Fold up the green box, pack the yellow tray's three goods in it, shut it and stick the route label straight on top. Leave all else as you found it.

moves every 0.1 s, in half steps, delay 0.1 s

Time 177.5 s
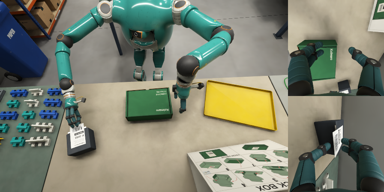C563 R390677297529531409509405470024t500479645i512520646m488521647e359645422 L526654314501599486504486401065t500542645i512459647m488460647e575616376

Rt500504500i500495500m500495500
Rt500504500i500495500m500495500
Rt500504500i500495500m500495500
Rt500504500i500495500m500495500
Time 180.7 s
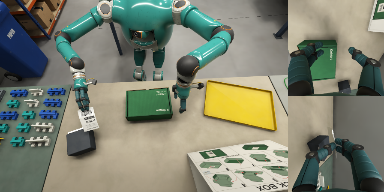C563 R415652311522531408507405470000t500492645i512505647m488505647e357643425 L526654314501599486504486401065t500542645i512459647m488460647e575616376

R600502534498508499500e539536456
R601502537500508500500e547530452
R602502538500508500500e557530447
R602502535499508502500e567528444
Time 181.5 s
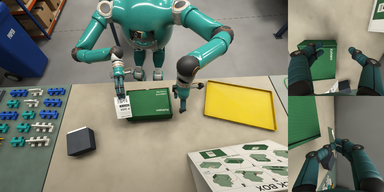C563 R459653326511531405503405470000t500492645i512505647m488505647e381657404 L526654314501599486504486401065t500542645i512459647m488460647e575616376

R601506537502510501500e605510455
R594508532502508501500e601508465
R576520523500506500500e578512480
R552532513
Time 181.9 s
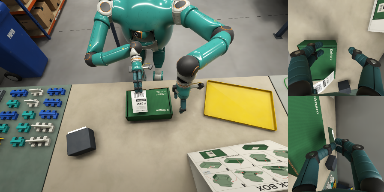C563 R480655334505531405502405469000t500492645i512505647m488505647e403660395 L527654314501599486504486401065t500542645i512459647m488460647e575616376

R524522504
hold
hold
hold
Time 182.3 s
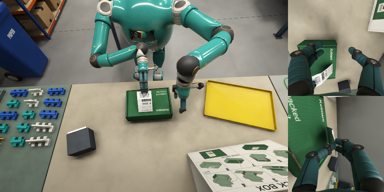C563 R484659335504531405501405469000t500492645i512505647m488505647e410662394 L526654314501599486504486401065t500542645i512459647m488460647e575616376

hold
R500512507 L478502493
R501522513 L457504485
R500526514504500501500 L445506482
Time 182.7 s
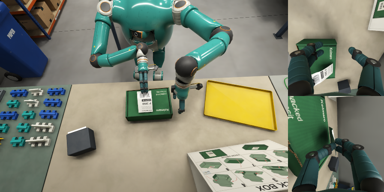C563 R485661336504531405502405469000t500492645i512505647m488505647e410662394 L524654313501599486504486401065t500542645i512459647m488460647e573616375

R500526514510500500500 L446506483
R500526514513500499500 L448504484
R499526512514500500500 L448504484
R499528509518500502500 L446506483
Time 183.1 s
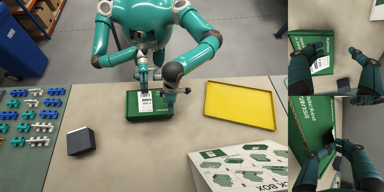C563 R484666339504538407501407462000t500492645i512505647m488505647e410666396 L512655309501599486504486401065t500542645i512459647m488460647e562617371

R500528507518500502500e506500499 L444508484
R499516504512500501500 L427512490500500500500
L412518498502500501500
R500500500 L416530503
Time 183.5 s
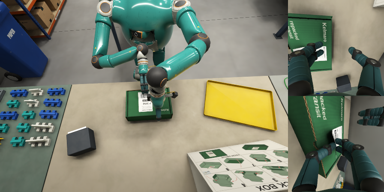C563 R484671340504547412502412453000t500492645i512505647m488505647e411666396 L498658307501599487504487401065t500542645i512459647m488460647e549617368

L433540503500500500500
L463552501e472518498
L487556501
L500544500
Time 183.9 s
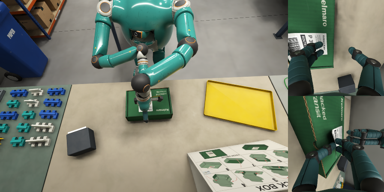C563 R484671340504547412502412453000t500492645i512505647m488505647e411666396 L486667307501599488504488401065t500542645i512459647m488460647e537621367

L502530501
L500512500
L500506500
Lm500499500
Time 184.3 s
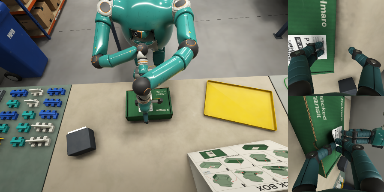C563 R484671340504547412502412453000t500492645i512505647m488505647e411666396 L486672307500599488504488401065t500542645i512459647m488460647e538624367

hold
L500506500500500500500
L500508500
L499512497m500498500
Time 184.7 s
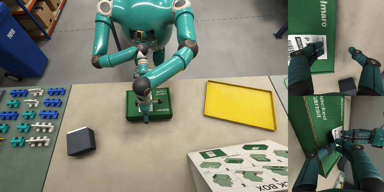C563 R484671340504547412502412453000t500492645i512505647m488505647e411666396 L486672307500599488504488401065t500542645i512460646m488460646e538624367

L499514497
L499516497
Lm500498501
L499518497i500499501
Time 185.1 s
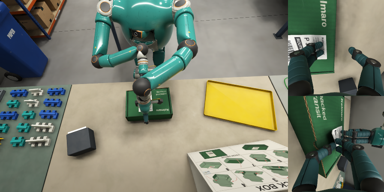C563 R484671340504547412502412453000t500492645i512505647m488505647e411666396 L486672307500599489504489401065t500542645i512459646m488460646e537624367

Lm500497501
hold
hold
Rt500503499i500496499m500497499 Lm500497502
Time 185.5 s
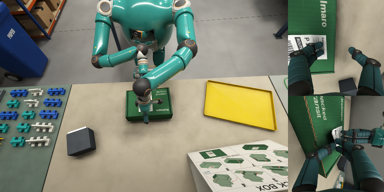C563 R484671340504547412502412453000t500492645i512505647m488505647e411666396 L486672307500599489504489401065t500542645i512459646m488460646e537624367

Rt500499500i500499500m500499500
Rt500498500i500502500m500502500 Lm500496502
Rt500497500i500503500m500503500
Rt500496500i500505500m500505500 Li500498501
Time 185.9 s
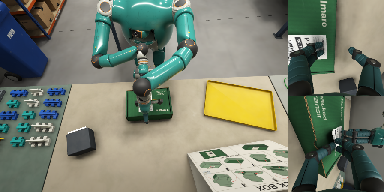C563 R484671340504547412502412453000t500490645i512506647m488506647e411666396 L486672307500599489504489401065t500542645i512460646m488460646e537624367

Rt500492500i500510500m500510500
Rt500490500i500510500m500509500 Lm500495501
Rt500491500i500507500
Rt500493500 Li500498501
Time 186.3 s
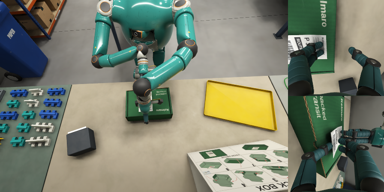C563 R484671340504547412502411454015t500482645i512515647m488515647e411666396 L486672307500599489504489401065t500542645i512459646m488460646e537624367

Rt500494500
Li500498501m500495501
Rt500495501
Lm500494501
hold
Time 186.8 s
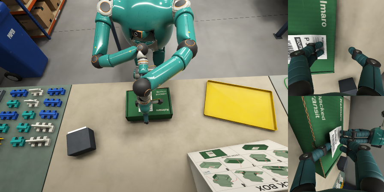C563 R484670340504547412502411454020t500479644i512517647m488517647e411666396 L486672307500599489504489401065t500542645i512459646m488460646e537624367

hold
R501502503 Li500497501
R499496504t500497502 L501518496
R499496512 L500518493
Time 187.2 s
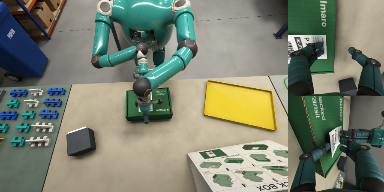C563 R484670340504547412502412453021t500478645i512517647m488517647e411666396 L486672307500599489504489401065t500542645i512459646m488460646e537624367

R499498516t500500501 L500518493
R500500522t500502500 Li500500501
R499498523t500503499 L502518494
R499496519t500505499 L501520491i500503501m500499501
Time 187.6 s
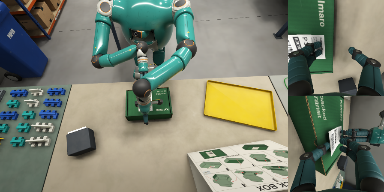C563 R484669343504547412502412453023t500476647i512517647m488517647e411666396 L486672307500599489504489401069t500542645i512456647m488456647e536624367

R498494518t500505499 Lm500500501
R498494511 L501520491i500505501
Lm500502501
Li500506501m500503501
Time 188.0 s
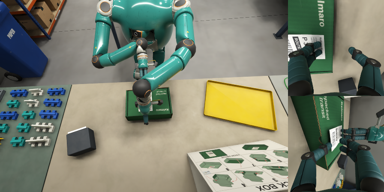C563 R484668348504547412502412453018t500481646i512517647m488517647e411667396 L486672306500599490504490401070t500542645i512455647m488455647e535624367

Li500507501
Li500508501m500504501
Li500509501m500505501
R501502496 Li500509500m500505501
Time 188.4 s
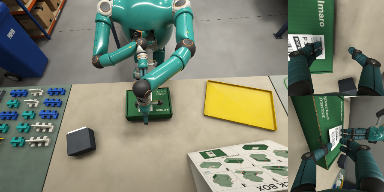C563 R484668348504547412502412453018t500482646i512517647m488517647e411667396 L486672306500599490504490401069t500542645i512455647m488455647e535624367

R502502494 Li500510500m500506501
hold
Lm500507501
Li500498500m500508501
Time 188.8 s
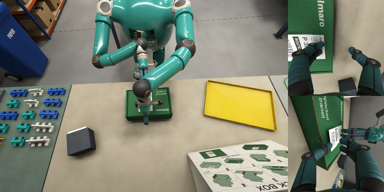C563 R484668347504547412502412453018t500482646i512517647m488517647e412666396 L486672306500599490503490401065t500542645i512463647m488455647e535624367

Li500495499m500509500
R496506507504494501500 L502514494m500510500
R488514525511480502500 L501502496i500495500
R481520538515470503500 L499496494m500511500
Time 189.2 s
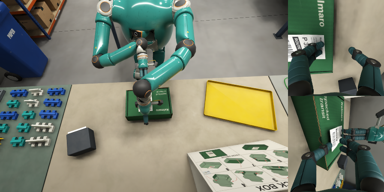C563 R484668348505548412503412452018t500482646i512517647m488517647e411667396 L485672306499599490503490401066t500542645i512461646m488456646e535624367

R482522541518468502500e436506520 L495494497i500499500
R480534533517468504500e433506525 L493496500m500499500
R478556519515468506500e425512536 L497506501m500495500
R479562503512472503500e433510539 L498512499m500494500
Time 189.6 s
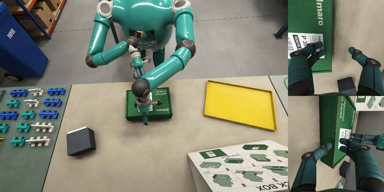C563 R480674356523558422517418445018t500482646i512517647m488517647e397668401 L485671306500599488504488401062t500542645i512459647m488465646e535624367

R482552490511480502500e451506530 L500516500
R489534488506488502500 L500516500m500496500
Li500500501
R499504497502498501500 L500516507m500494501
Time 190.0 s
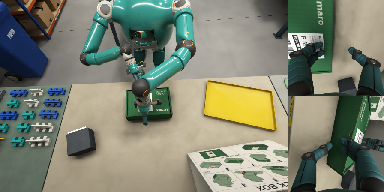C563 R477685356533564431528423443018t500482646i512517647m488517647e387670407 L485672306500599488504488401063t500542645i512460646m488463646e535624367

L499516523m500493501
R499500497500500500500 L498518535m500492501
L499518540i500494501m500491501
Rm500501500 L500518543m500490501
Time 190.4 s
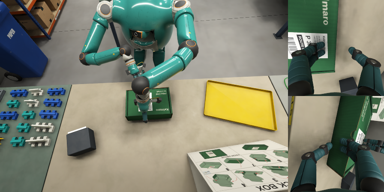C563 R477685355534564431529423442017t500482646i512517647m488516646e386670407 L484672310500599488504488401061t500542645i512465646m488464646e539625367

L500518543i500491502m500489502
L500518543i500490502m500488502
Rm500502501 L500518543i500489502m500487502
R500500500 L500518543i500488501
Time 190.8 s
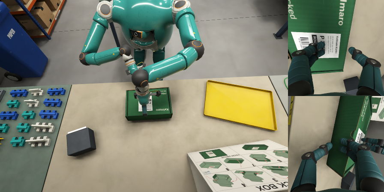C563 R477685355534564431528423442017t500482646i512517647m488516646e386670407 L484672318500599487504487401062t500542645i512464646m488462646e545626367

L500520543i500488501m500488501e523504501
Rm500502501 L500520543m500488500
Rm500503501 L500520546i500488500m500487500
L503520536
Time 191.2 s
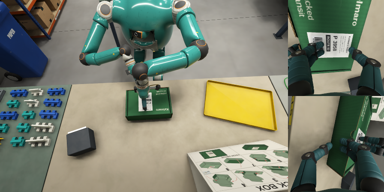C563 R477685356534564431528423442017t500482646i512517647m488516647e386670407 L484672327500599488504488401064t500542645i512461647m488460647e550626367

L502520518i500488500m500489500
hold
Lm500491501
Li500491501
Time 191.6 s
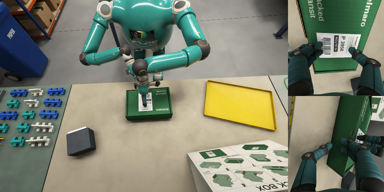C563 R477685356534564431528423442017t500482646i512517647m488516647e386670407 L484673331500599488504488401067t500542645i512458646m488457646e551626367

R498488503502496501500t500493499i500508499m500511500 L504496505m500492501
R493466514503490502500t500487500i500513500m500519500 L508456503m500492501
R484442516505488503500t500488500i500512500m500520499 L529430500i500499500m500499500
R481424507507488504500t500493500m500513499 L561438503i500507500m500507500
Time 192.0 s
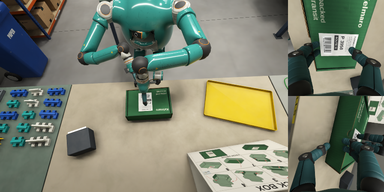C563 R476680357536566434532424443036t500473646i512525647m488528647e385668407 L485666331500599488504488401074t500542645i512450647m488450647e552624368

R468424490508492503500m500501500 L585460502i500508499m500508499
R447438474508500503500m500495501 L595474502e584486525
R429452466507504504500e456448516 L597478503500500500500m500503500e584484530
R421458463507504504500m500496500 L596478504498500499500
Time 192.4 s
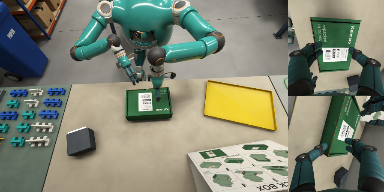C563 R467665354537570439535428440045t500469646i512530647m488533647e379656405 L503658332500599487504487401067t500542645i512458646m488458646e566619371

R420460461507506504500 L597478503i500501500m500501500
R422466462507506504500 L599482504
R439472469505506503500 L577484504500500500500
R471486485 L535494502
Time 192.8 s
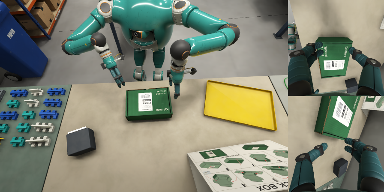C563 R449656346532574441535432435044t500469646i512530647m488530647e370647410 L524653333500599486504486401066t500542645i512459646m488459647e582617380

hold
L498500499
hold
hold
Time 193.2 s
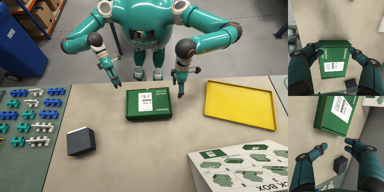C563 R447655345532574441535433434044t500469646i512530647m488530647e369645411 L527653333500599486504486401066t500542645i512459646m488459647e586617382

R502502501
R501502503
R501500503
hold
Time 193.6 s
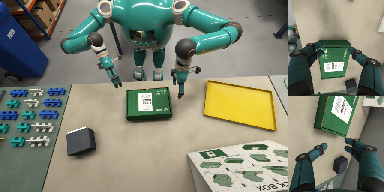C563 R448656346531574441535433434044t500469646i512530647m488530647e369645411 L527653333500599486504486401066t500542645i512459646m488459647e585617382

hold
hold
hold
hold
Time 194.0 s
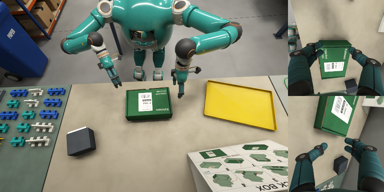C563 R448655346531574441535433434044t500469646i512530647m488530647e369645411 L527653333500599486504486401066t500542645i512459646m488459647e585617382

hold
hold
hold
hold
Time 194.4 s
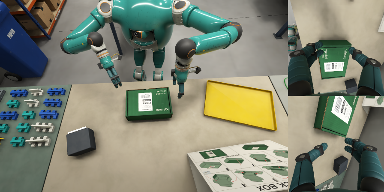C563 R448655346531574441535433434044t500469646i512530647m488530647e369645411 L527653333500599486504486401066t500542645i512459646m488459647e585617382

done
